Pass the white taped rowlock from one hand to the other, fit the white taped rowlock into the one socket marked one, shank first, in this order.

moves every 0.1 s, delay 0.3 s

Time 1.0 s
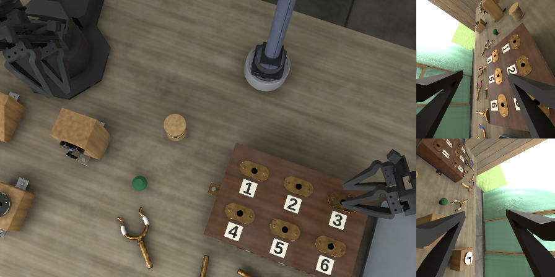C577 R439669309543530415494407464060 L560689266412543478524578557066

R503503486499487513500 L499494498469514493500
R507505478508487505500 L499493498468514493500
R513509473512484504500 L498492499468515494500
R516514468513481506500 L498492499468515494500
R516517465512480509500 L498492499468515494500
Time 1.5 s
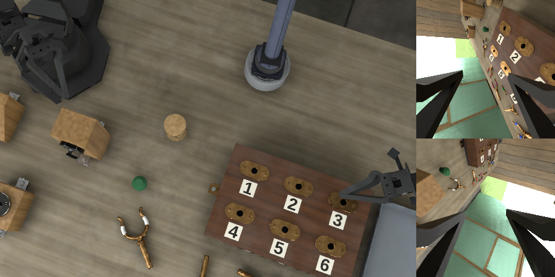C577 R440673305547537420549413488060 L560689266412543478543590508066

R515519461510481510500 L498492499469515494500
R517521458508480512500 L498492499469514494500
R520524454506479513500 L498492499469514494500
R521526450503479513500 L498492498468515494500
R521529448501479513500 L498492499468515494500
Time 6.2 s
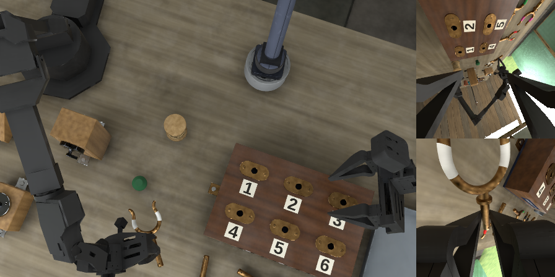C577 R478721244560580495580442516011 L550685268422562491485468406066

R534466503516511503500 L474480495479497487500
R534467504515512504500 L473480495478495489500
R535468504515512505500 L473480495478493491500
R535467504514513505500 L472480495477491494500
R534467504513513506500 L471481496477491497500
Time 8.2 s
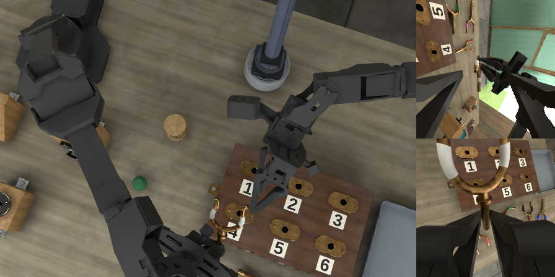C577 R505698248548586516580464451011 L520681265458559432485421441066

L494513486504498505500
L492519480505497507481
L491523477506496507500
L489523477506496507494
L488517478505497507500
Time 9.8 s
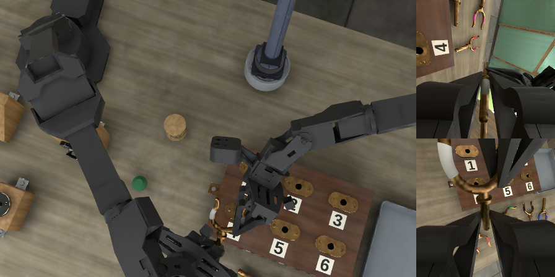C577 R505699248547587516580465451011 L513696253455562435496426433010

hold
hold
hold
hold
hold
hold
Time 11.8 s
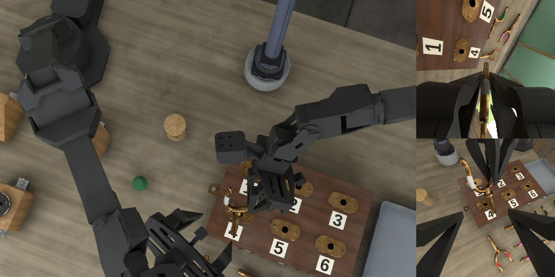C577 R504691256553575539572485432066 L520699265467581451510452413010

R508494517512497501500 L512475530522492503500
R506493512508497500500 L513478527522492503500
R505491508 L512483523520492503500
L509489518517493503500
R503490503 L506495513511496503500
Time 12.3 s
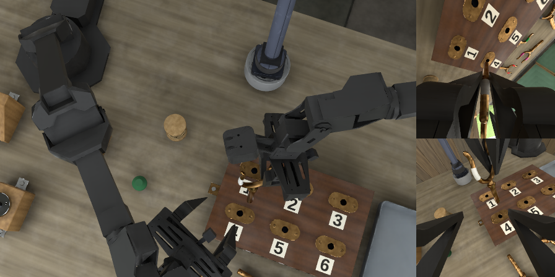C577 R506694264549563561573509432066 L527698279476594477522483404010

L504499507
hold
L500491499
hold
hold
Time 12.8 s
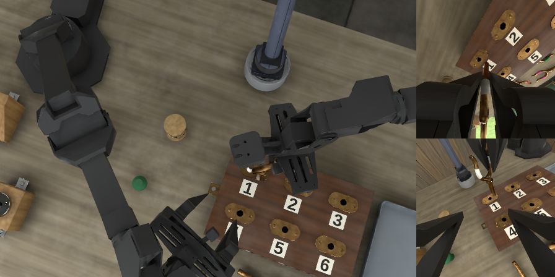C577 R506694264548561563573512433066 L530701285479597494528500404010

L500485498500499504500
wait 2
L499485499501499505500
L498485501502499506500
L497487503504499508500
L496489504505499509500
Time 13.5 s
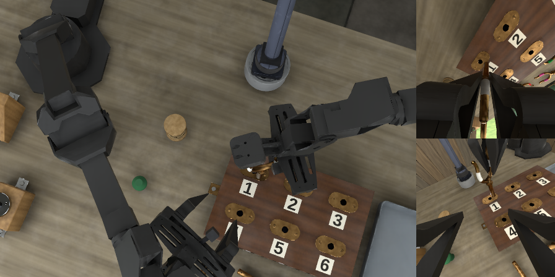C577 R506694264548561563573512433066 L530702285478597495528501404010

L497490503504500508500
L497491501503500506500
hold
hold
L499487498
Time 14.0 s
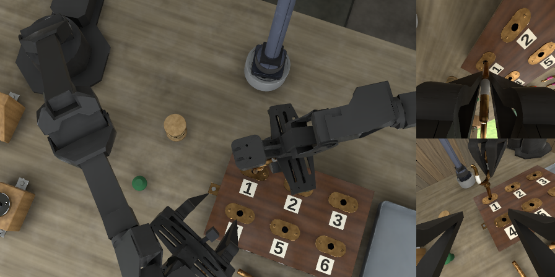C577 R506694264548561563573512433066 L529704287474597501528508404010

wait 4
L498489497
L498492497
L498495497499500503500
L499498497
L499499498
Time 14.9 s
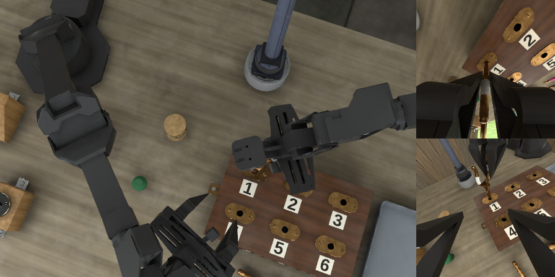C577 R506694264548561563573512433066 L529704288474597502528509405010

L499500498
L499499498
L499498498
hold
hold
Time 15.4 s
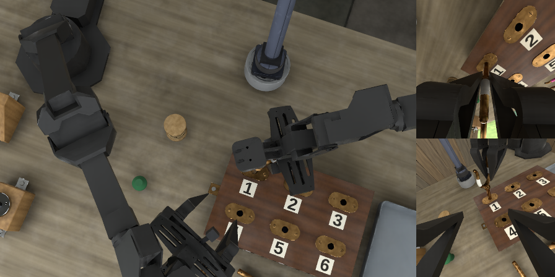C577 R506694264548561563573512433066 L529706287473596501529509405010

hold
L499496498500500503500
L500498498
L500503497
L500507497
L500511498
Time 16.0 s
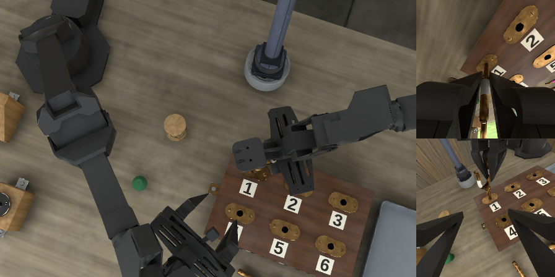C577 R506694264548561563573512433066 L529707287473596501528509405010

L500513498
L500516499
L500518499
L500517499
L500514499
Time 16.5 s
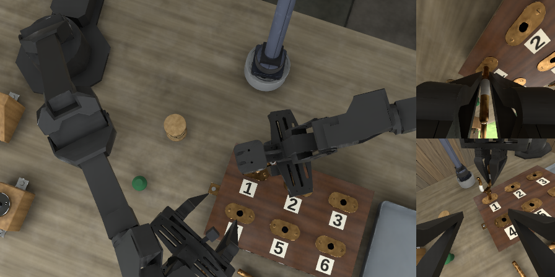C577 R506694264548561563573512433066 L529712287471596501528510405010

L500510499
L501506499
L501502499
hold
hold
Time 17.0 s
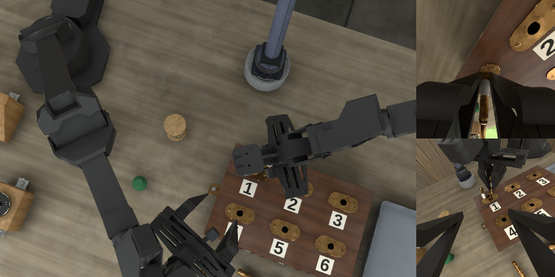C577 R506694264548561563573512433066 L529718287471596501528510405010

L500493498499500502510
L499489498499500503522
L499487498499500504500
hold
hold
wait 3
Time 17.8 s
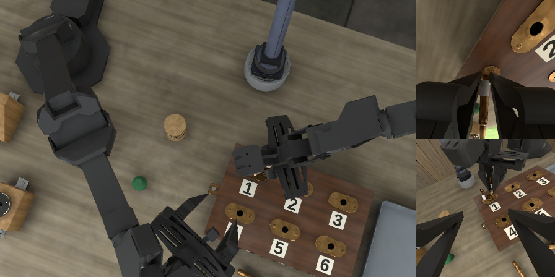C577 R506694264548561563573511433066 L529719287470596501528510405021

hold
R502490502 L498485497499500503508
L501480497
L505471496499500503516
L510455496499499505500
L514439496498499507517
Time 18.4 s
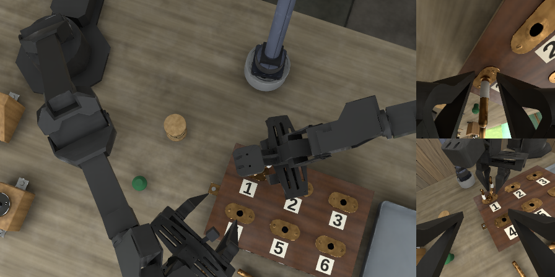C577 R506694264548561563573511433066 L529719287471596501528510405039

L519428497497499510500
L523424500496499513500
L524429501496499514500
L523438502497499514500
L519452500497499511500
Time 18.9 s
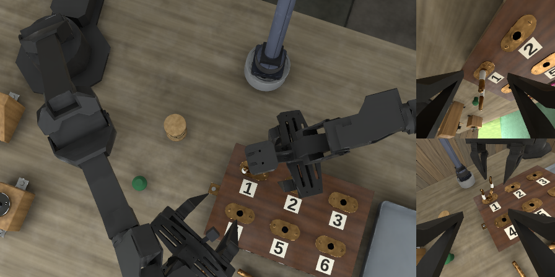C577 R506694264548561563573511433066 L534705286467594500528510405066

L514465499498499509500
L509476499
hold
hold
hold
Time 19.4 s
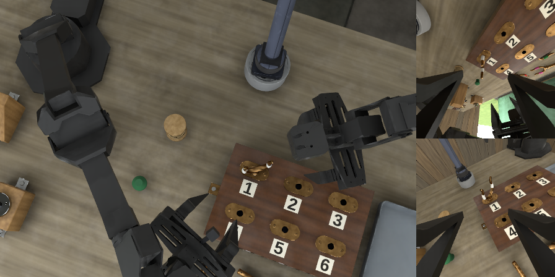C577 R506694264548561563573511433066 L542687287455589497527510404066

hold
hold
hold
hold
hold
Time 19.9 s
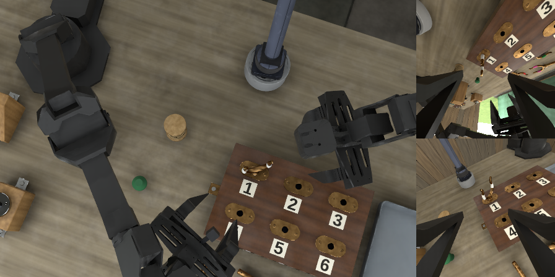C577 R506694264548561563573511433066 L542686287455589497527511404066

hold
hold
hold
hold
hold
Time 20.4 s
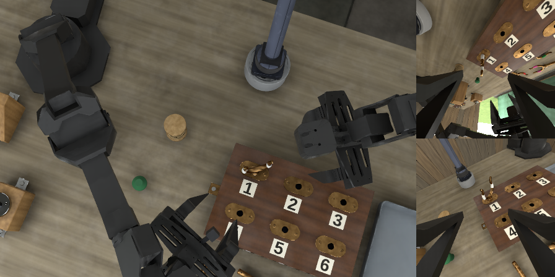C577 R506694264548561563573511433066 L542686287455589497527511404066

done
